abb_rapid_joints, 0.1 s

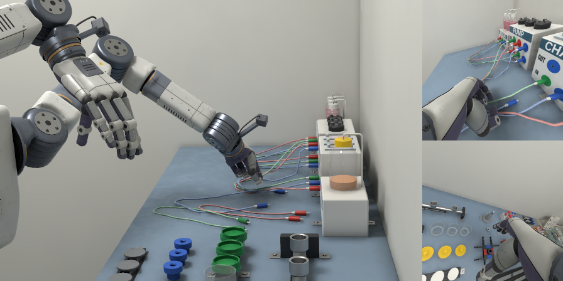R joints 124 8 -79 95 -92 101 -93, 444 77 345, 0 0 -100, 100 0 0, 96, tips 15 -12 123, 21 106 124, 4 106 125, -13 107 122, -28 104 102. L joints 42 119 -82 97 56 -52 143, 211 813 35, 34 25 -90, 60 -80 0, 6, tips 17 -32 106, 18 -63 108, 6 -44 73, -10 -40 66, -21 -39 59. Torso joints 625. Base. Camera 1240 -638 614, -61 75 -25, 78 62 -5
T_ROB_R: MoveAbsJ [124.4,7.7,-78.9,95.2,-91.5,100.9,-92.9], vmax, fine, tool0;
T_ROB_R: g_MoveTo 96.0;
T_ROB_R: Set_thumb [15.0,-12.0,123.1];
T_ROB_R: Set_index [21.1,105.6,124.2];
T_ROB_R: Set_middle [3.9,106.3,125.3];
T_ROB_R: Set_ring [-12.5,106.7,121.6];
T_ROB_R: Set_little [-28.1,104.4,102.2];
T_ROB_L: MoveAbsJ [42.3,119.1,-82.2,96.5,55.9,-51.6,142.9], vmax, fine, tool0;
T_ROB_L: g_MoveTo 6.2;
T_ROB_L: Set_thumb [17.2,-32.0,106.4];
T_ROB_L: Set_index [18.2,-62.6,108.4];
T_ROB_L: Set_middle [6.0,-43.8,73.3];
T_ROB_L: Set_ring [-9.7,-39.6,65.6];
T_ROB_L: Set_little [-21.5,-39.1,59.0];
Set_torso [624.9];
Set_base [0.0,0.0,0.0];

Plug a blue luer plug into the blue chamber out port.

T_ROB_R: MoveAbsJ [124.4,7.8,-78.9,95.4,-91.5,100.9,-92.8], vmax, fine, tool0;
T_ROB_L: MoveAbsJ [42.2,118.9,-82.4,96.3,55.9,-51.5,142.9], vmax, fine, tool0;
T_ROB_L: g_MoveTo 6.7;
T_ROB_L: Set_thumb [17.2,-31.8,106.5];
T_ROB_L: Set_index [18.2,-61.9,108.2];
T_ROB_L: Set_middle [6.0,-43.6,73.3];
T_ROB_L: Set_ring [-9.7,-39.7,65.3];
T_ROB_L: Set_little [-21.3,-38.9,59.3];
Set_base [0.0,0.1,0.0];
